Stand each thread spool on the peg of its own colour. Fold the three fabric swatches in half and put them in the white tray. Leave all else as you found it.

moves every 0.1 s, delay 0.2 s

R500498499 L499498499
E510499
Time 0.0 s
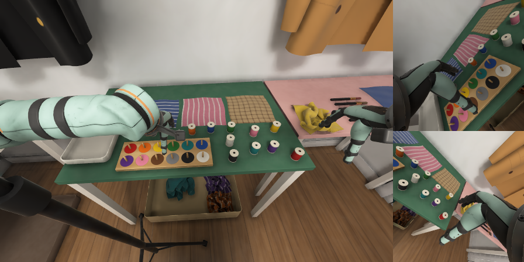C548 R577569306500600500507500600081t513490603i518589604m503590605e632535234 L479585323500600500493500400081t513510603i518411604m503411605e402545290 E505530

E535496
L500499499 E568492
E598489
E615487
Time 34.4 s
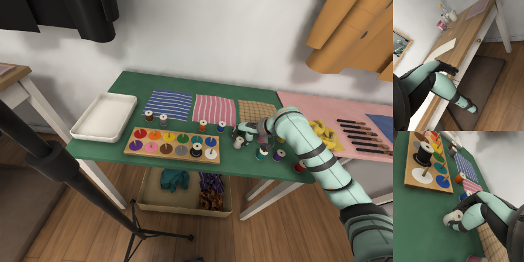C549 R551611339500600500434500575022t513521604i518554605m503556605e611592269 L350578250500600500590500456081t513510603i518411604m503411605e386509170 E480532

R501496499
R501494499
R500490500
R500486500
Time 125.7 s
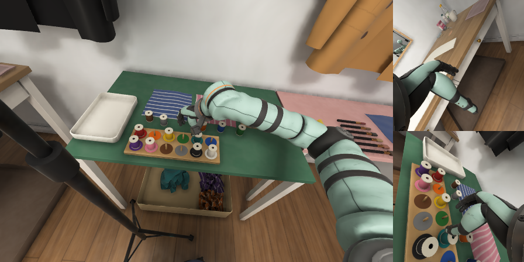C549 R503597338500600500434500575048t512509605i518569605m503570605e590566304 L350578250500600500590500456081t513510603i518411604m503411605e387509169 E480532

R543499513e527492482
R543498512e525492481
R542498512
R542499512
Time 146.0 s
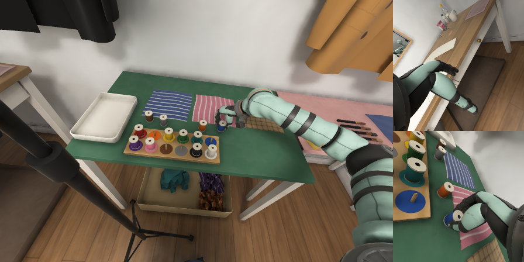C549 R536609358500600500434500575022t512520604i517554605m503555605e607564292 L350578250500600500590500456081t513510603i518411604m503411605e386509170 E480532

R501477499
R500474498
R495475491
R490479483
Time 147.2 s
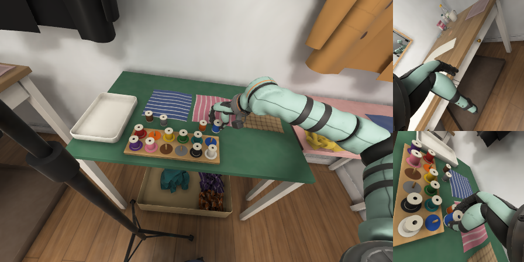C549 R525594341500600500434500575022t512520604i517554605m503555605e608556293 L350578250500600500590500456081t513510603i518411604m503411605e386509170 E480532

R500506497
R500504498
R500501499
hold
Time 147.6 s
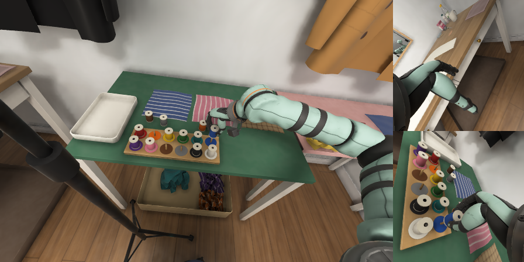C549 R524598338500600500434500575022t512520604i517554605m503555605e608558293 L350578250500600500590500456081t513510603i518411604m503411605e386509170 E480532

hold
R501499499
R501501499
R501503500
R500504500
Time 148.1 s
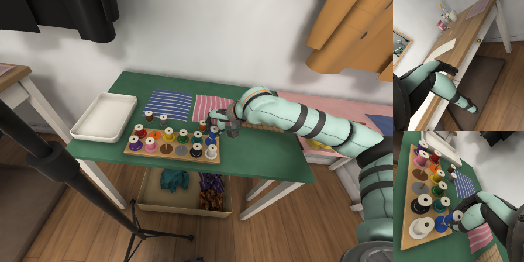C549 R523598338500600500434500575022t512520604i517554605m503555605e608559293 L350578250500600500590500456081t513510603i518411604m503411605e386509170 E480532

R500504499
R501504499
R501504499
R501504499
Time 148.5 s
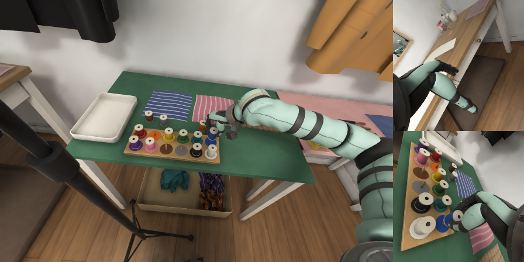C549 R523601338500600500434500575022t512520604i517554605m503555605e608560293 L350578250500600500590500456081t513510603i518411604m503411605e386509170 E480532

R501504499
R501504499
R500504499
R500504499
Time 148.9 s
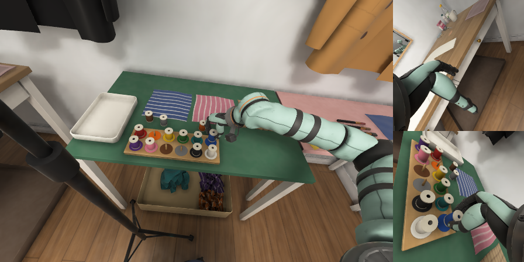C549 R524603338500600500434500575022t512520604i517554605m503555605e608562292 L350578250500600500590500456081t513510603i518411604m503411605e386509170 E480532

R500504500
R501504500
R501503499
R501503499
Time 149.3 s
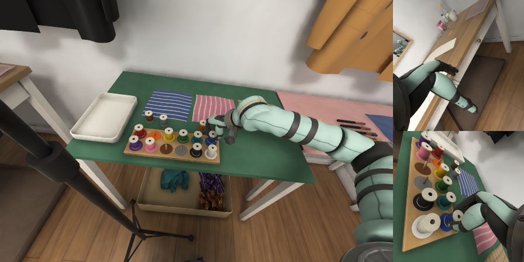C549 R523606339500600500434500575022t512520604i517554605m503555605e608563292 L350578250500600500590500456081t513510603i518411604m503411605e386509170 E480532

R501502499i500492498m501497499
R500501499
R500499499
hold
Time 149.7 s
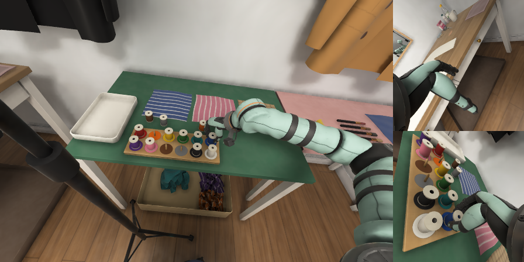C549 R524608339500600500434500575022t512520604i518554605m503555605e607564292 L350578250500600500590500456081t513510603i518411604m503411605e386509170 E480532

hold
Rt501509498i499494498m500497499
Rt500503500i500498500m500499500
Rt500499500i500501500m500501500
Rt500499500i500501500m500501500
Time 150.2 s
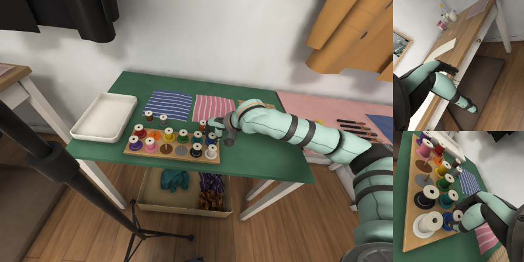C549 R523608338500600500434500575022t512520604i518554606m504556605e607564292 L350578250500600500590500456081t513510603i518411604m503411605e386509170 E480532

Rt500498500i500502500m500502500
Rt500498500i500503500m500503500
Rt501495500i500507500m500506500
Rt501490500i500513500m500511500
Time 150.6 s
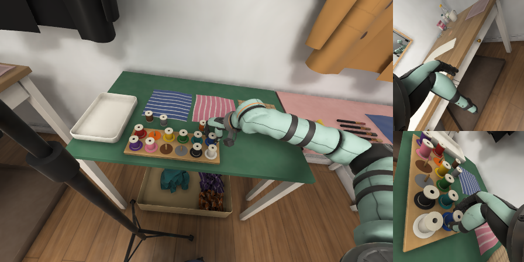C549 R523608338500600500434500575026t512518605i518556606m504558605e607564292 L350578250500600500590500456081t513510603i518411604m503411605e386509170 E480532

Rt501492500
hold
Ri500503499
Rm500501500
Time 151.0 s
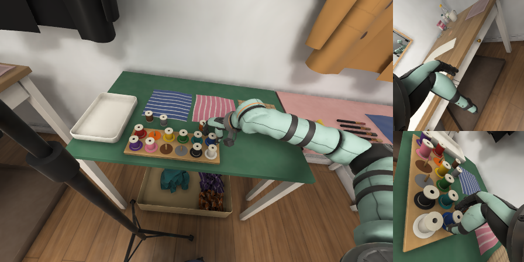C549 R523608338500600500434500575045t513510605i518568606m504568605e607564292 L350578250500600500590500456081t513510603i518411604m503411605e386509170 E480532

hold
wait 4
R501497499
R501494499
R500491499
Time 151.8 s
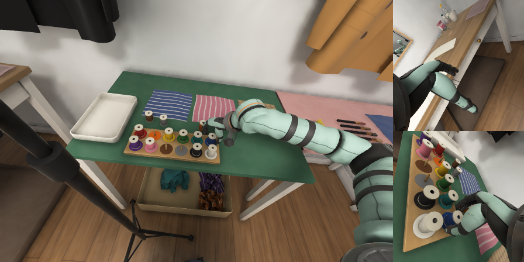C549 R524607338500600500434500575048t513509605i518570605m504569605e608564292 L350578250500600500590500456081t513510603i518411604m503411605e386509170 E480532

R500489499
R501488500
R501487500
R500487499
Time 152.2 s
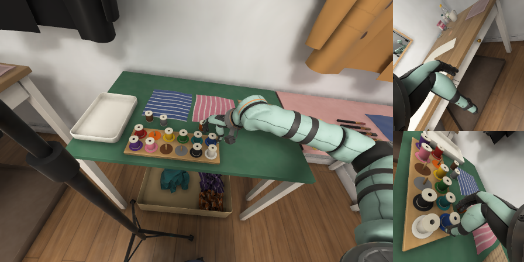C549 R524604338500600500434500575048t513509605i518570605m504569605e608562292 L350578250500600500590500456081t513510603i518411604m503411605e386509170 E480532

R500489499
hold
R501497499
hold
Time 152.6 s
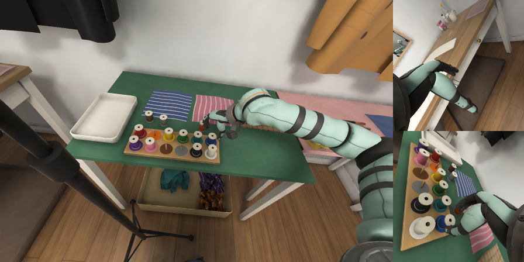C549 R523600339500600500434500575048t513509605i518570605m504569605e608559293 L350578250500600500590500456081t513510603i518411604m503411605e386509170 E480532

hold
R500498501
R499496503
R498495506
R497494510
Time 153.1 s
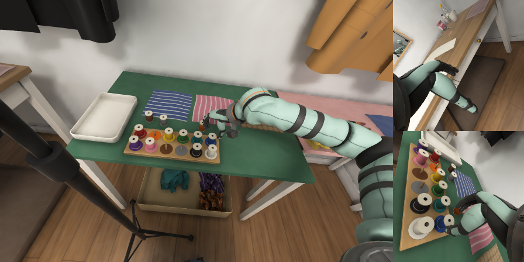C549 R523599339500600500434500575048t513509605i518570605m504569605e607559293 L350578250500600500590500456081t513510603i518411604m503411605e386509170 E480532

R495494514
R493496518
R492498522
R491500524
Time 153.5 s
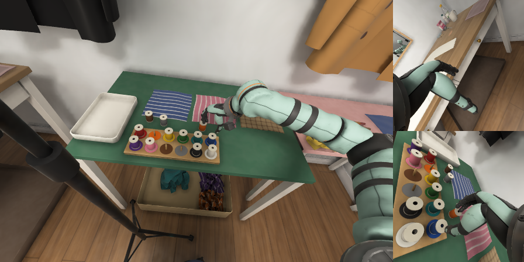C549 R521597346500600500434500575048t513509605i518570605m504569605e603560297 L350578250500600500590500456081t513510603i518411604m503411605e386509170 E480532

R492504522
R494508517
R496509512
R498509507
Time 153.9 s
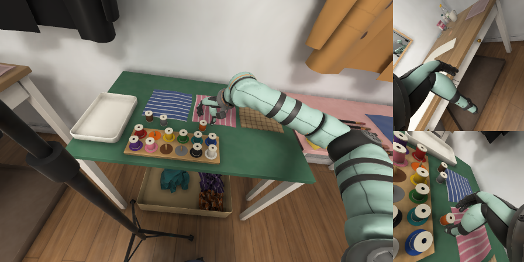C549 R517600355500600499434501575048t513509605i518570605m504569605e596564301 L350578250500600500590500456081t513510603i518411604m503411605e386509170 E480532

R500507503
R501504501
hold
R500499499
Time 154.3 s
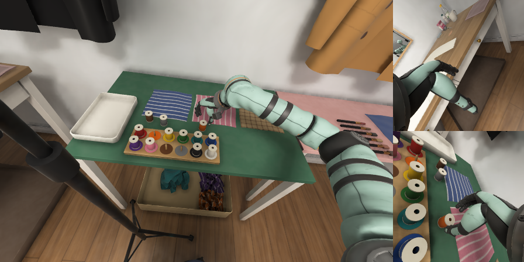C549 R517603358500600500434500575048t513509605i518570605m504569605e595566301 L350578250500600500590500456081t513510603i518411604m503411605e386509169 E480532

hold
hold
R501502500
R501505500e497509499
R501508500
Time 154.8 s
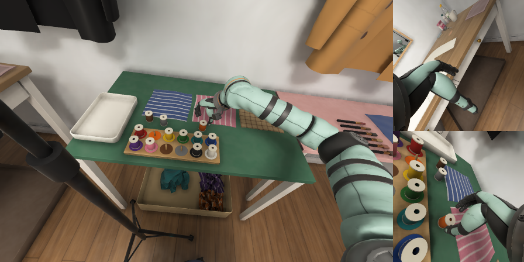C549 R516604358500600500434500575048t513509605i518570605m504569605e594566301 L350578250500600500590500456081t513510603i518411604m503411605e386509170 E480532

R501509500
R501509499
R501509499
R500507499
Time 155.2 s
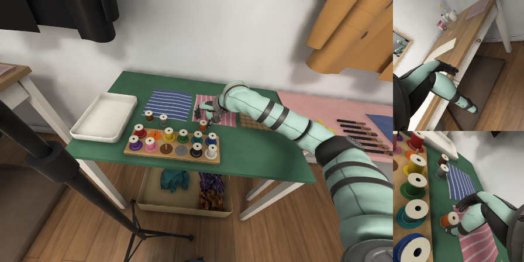C549 R517609358500600500434500575048t513509605i518570605m504569605e594570300 L350578250500600500590500456081t513510603i518411604m503411605e386509169 E480532

R500505499
hold
hold
hold
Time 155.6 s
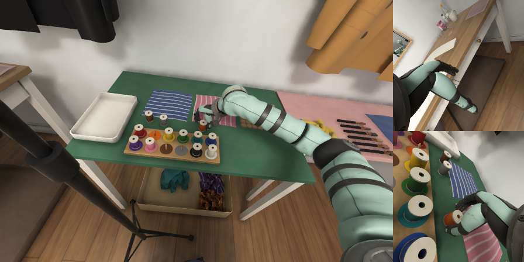C549 R516612358500600500434500575048t513509605i518570605m504569605e594571300 L350578250500600500590500456081t513510603i518411604m503411605e386509169 E480532

Rt500505500i500495500m500495500
hold
Rt500505500i500495500m500495500
Rt500505500i500495500m500495500
R501499499t500504500i500495500m500495500
Rt500504500m500495500
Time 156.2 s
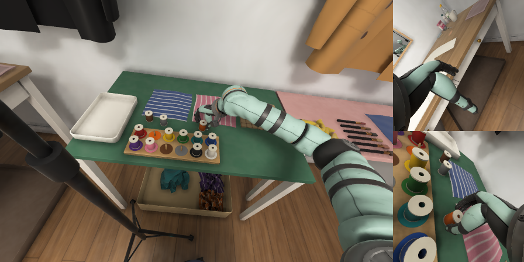C549 R516611358500600500434500575039t513513605i518565605m504564605e594571300 L350578250500600500590500456081t513510603i518411604m503411605e386509170 E480532

Rt500504500i500496500m500495500
Rt500504500i500496500m500495500
Rt500505500i500496500m500495500
Rt500502500i500496500m500497500
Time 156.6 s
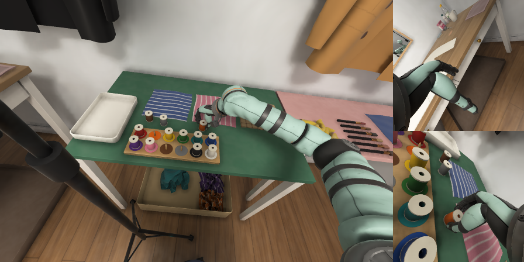C549 R517612358500600500434500575030t513517605i518560605m504559605e594571300 L350578250500600500590500456081t513510603i518411604m503411605e386509170 E480532

Rt500500499i500496500m500500499
Rt500502499i499500500m500498499
Rt500508499i500499500m500497499
Rt501512498i500497499m500496499
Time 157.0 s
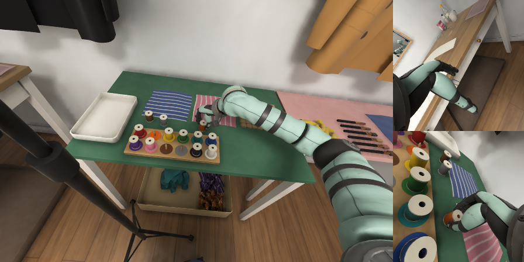C549 R517612358500600500434500575026t513518605i518556605m504557606e594571300 L350578250500600500590500456081t513510603i518411604m503411605e386509170 E480532

Rt501513497i500494498m500495498
hold
Ri499493498m500494498
Rt500511498
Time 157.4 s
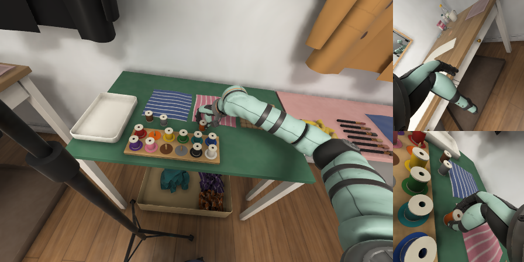C549 R517612358500600500434500575023t513521604i518556605m504557605e594571300 L350578250500600500590500456081t513510603i518411604m503411605e386509170 E480532

Rm500495499
hold
hold
R501496500
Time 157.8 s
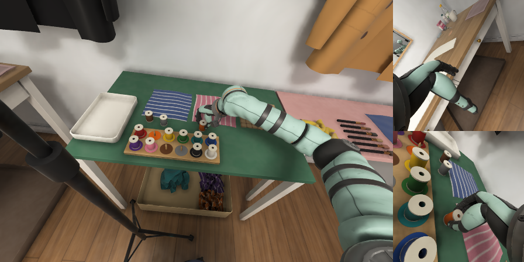C549 R517612358500600500434500575023t513520605i517556605m503556605e594571300 L350578250500600500590500456081t513510603i518411604m503411605e386509169 E480532

R501494500
R500490499
R500486499
R500481499
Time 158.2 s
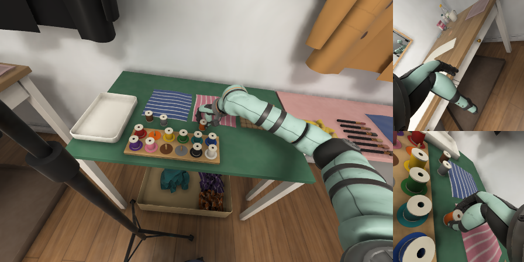C549 R517611358500600500434500575023t513521605i517556605m503556606e594571300 L350578250500600500590500456081t513510603i518411604m503411605e386509169 E480532

R500477499
R500472499
R497471498
R484477493
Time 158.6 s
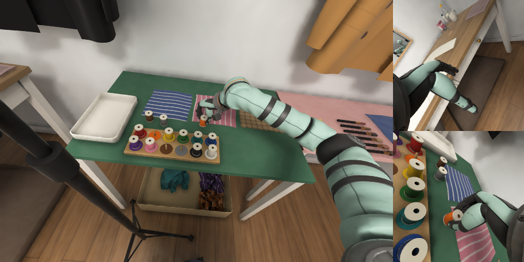C549 R516603358500600500434500575023t513521605i517556605m503556606e594567301 L350578250500600500590500456081t513510603i518411604m503411605e386509169 E480532

R472486489
R464493487
R461497486
R461499485
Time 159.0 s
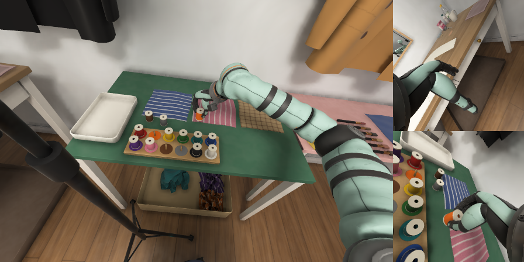C549 R507594355500600500434500575023t513521605i517556605m503556606e587563306 L350578250500600500590500456081t513510603i518411604m503411605e386509170 E480532

R462499485
R463498485
R464499485
R467499487
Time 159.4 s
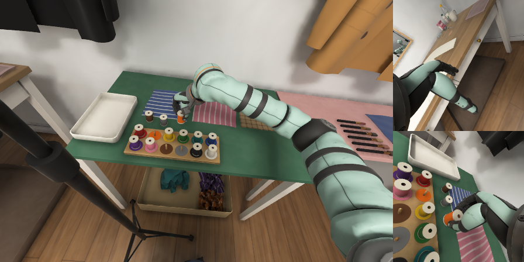C549 R490594349500600500434500575023t513521605i517556605m503556606e574565310 L350578250500600500590500456081t513510603i518411604m503411605e387509169 E480532

R471499489
R476500490t499512497
R481501492
R487505494
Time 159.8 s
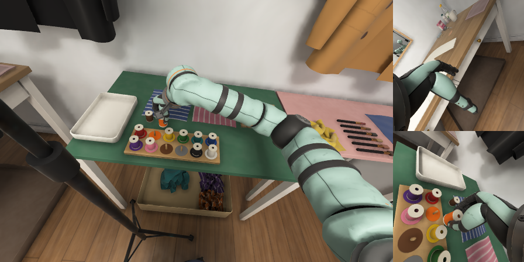C549 R476594344500600500434500575023t513521605i517556605m503556606e562566312 L350578250500600500590500456081t513510603i518411604m503411605e387509169 E480532

R493508496
R498507498
R501504499
R501501500
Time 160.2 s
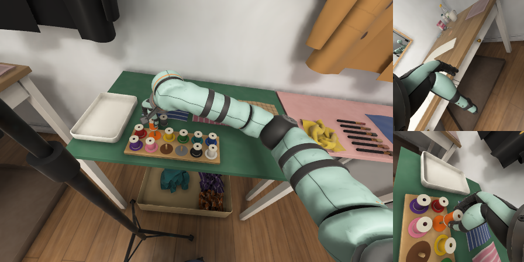C549 R470597342500600500434500575023t512521605i517556605m503556606e558567312 L350578250500600500590500456081t513510603i518411604m503411605e387509169 E480532

hold
hold
hold
hold
hold
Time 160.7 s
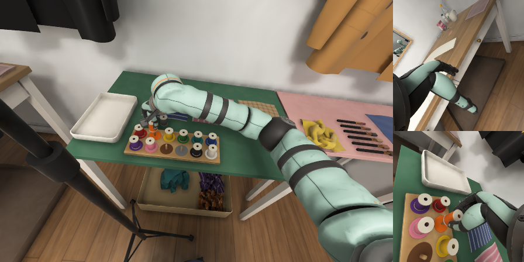C549 R470598342500600500434500575023t512521605i517556605m503556606e558568312 L350578250500600500590500456081t513510603i518411604m503411605e387509169 E480532

R502498499
hold
Rt502511497
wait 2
R502500499
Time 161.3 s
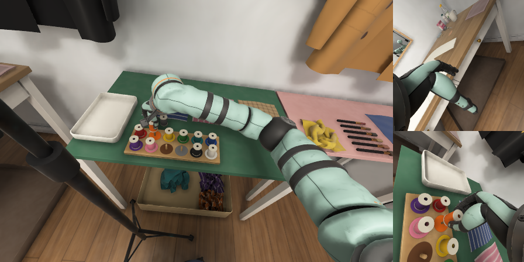C549 R470598342500600500434500575023t512521604i517556605m503556606e558568312 L350578250500600500590500456081t513510603i518411604m503411605e387509169 E480532

R502502499
R501503500
R501504500
R501504499
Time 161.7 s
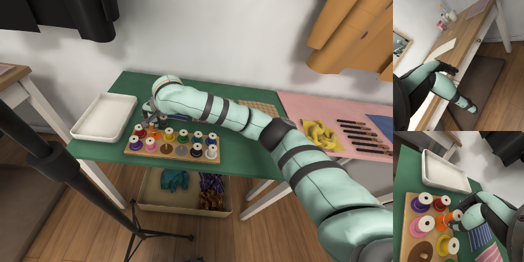C549 R470600342500600500434500575023t513521604i517556605m503556606e558569311 L350578250500600500590500456081t513510603i518411604m503411605e387509169 E480532

R501504499
R501504499
R501504499
R501504499
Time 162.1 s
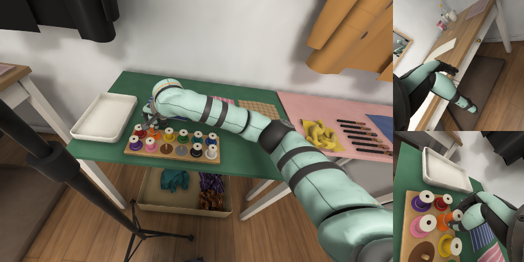C549 R470602342500600500434500575023t513521604i517556605m503556606e559570311 L350578250500600500590500456081t513510603i518411604m503411605e387509169 E480532

R501504499
R501504499
R501504499
R501504499
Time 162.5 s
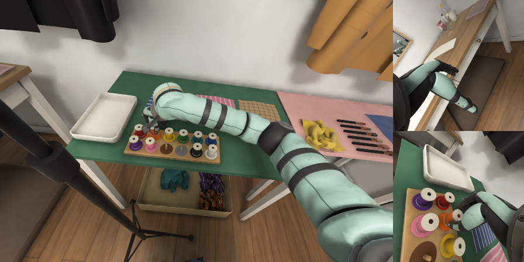C549 R470605342500600500434500575023t513521604i517556605m503556606e559571310 L350578250500600500590500456081t513510603i518411604m503411605e387509169 E480532

R501503499
R501503499
R501502499t500511497
R501501499
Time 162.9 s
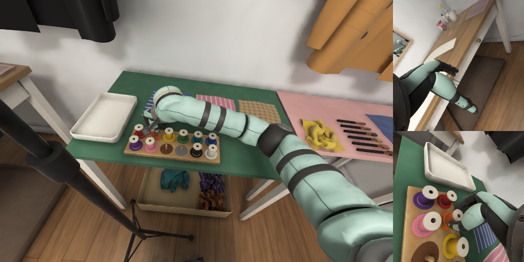C549 R470607342500600500434500575023t513521604i517556605m503556606e559573310 L350578250500600500590500456081t513510603i518411604m503411605e387509169 E480532

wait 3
Rt500506499i500497499m500497499
Rt501500500i500499500m500499500
Rt500499500i500501500m500501500
Rt500498500i500502500m500502500
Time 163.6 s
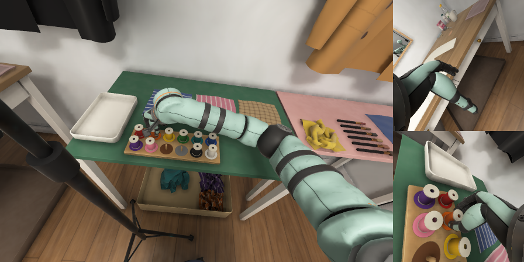C549 R470608342500600500434500575024t512520604i517557605m503557606e559573310 L350578250500600500590500456081t513510603i518411604m503411605e387509169 E480532

Rt500498500i500502500m500503500
Rt500497500i500503500m500503500
Rt500492500i500508500m500510499
Rt501491500i500510500m500511499
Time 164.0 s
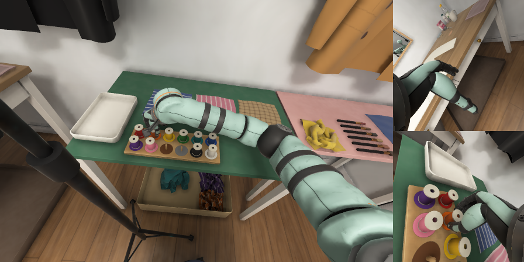C549 R470608342500600500434500575029t512518604i517559605m503559606e559573310 L350578250500600500590500456081t513510603i518411604m503411605e387509169 E480532

hold
Ri500505500m501504500
hold
hold
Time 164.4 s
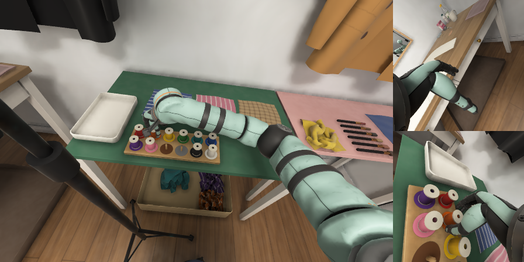C549 R470608342500600500434500575048t513509604i518569605m504570605e559573310 L350578250500600500590500456081t513510603i518411604m503411605e387509169 E480532

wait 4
R501497499
R501495499
R501493499
R501490499
R501488500
